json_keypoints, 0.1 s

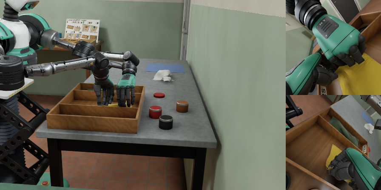R 482 -139 891, 1 -17 -99, 0 99 -17, 0, tips 14 37 126, 22 51 126, 3 50 126, -12 47 122, -27 49 109. L 580 -142 893, 6 -20 -98, 14 97 -19, 0, tips 15 -40 124, 21 -54 126, 5 -54 126, -12 -47 122, -28 -49 109. Base. Camera 732 -1287 1325, -6 95 -32, 100 7 3
{"right": {"points": [481.0, -118.7, 1008.8, 481.8, -149.2, 892.3, 481.8, -129.5, 888.9], "thumb": [14.2, 37.0, 125.6], "index": [21.8, 50.8, 125.6], "middle": [3.4, 50.0, 126.3], "ring": [-12.4, 46.9, 121.7], "little": [-27.2, 49.1, 109.3]}, "left": {"points": [572.8, -118.3, 1010.5, 581.0, -132.1, 891.2, 578.1, -151.5, 894.9], "thumb": [15.0, -40.3, 124.4], "index": [21.3, -54.5, 126.2], "middle": [4.6, -53.8, 125.8], "ring": [-12.2, -47.3, 121.5], "little": [-27.7, -49.2, 109.3]}, "base": [0.0, 0.0, 0.000]}

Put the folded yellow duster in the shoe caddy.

{"right": {"points": [481.0, -118.8, 1009.0, 481.9, -149.1, 892.5, 481.9, -129.4, 889.1], "thumb": [19.2, 74.0, 107.6], "index": [19.0, 32.9, 117.0], "middle": [4.8, 39.0, 120.3], "ring": [-12.4, 47.9, 121.7], "little": [-27.1, 49.6, 109.3]}, "left": {"points": [573.0, -118.4, 1010.7, 581.1, -132.2, 891.4, 578.3, -151.7, 895.1], "thumb": [19.0, -71.3, 108.4], "index": [19.4, -35.1, 117.3], "middle": [4.9, -43.0, 120.3], "ring": [-12.2, -47.2, 121.5], "little": [-27.7, -49.7, 109.3]}, "base": [0.0, 0.2, 0.000]}
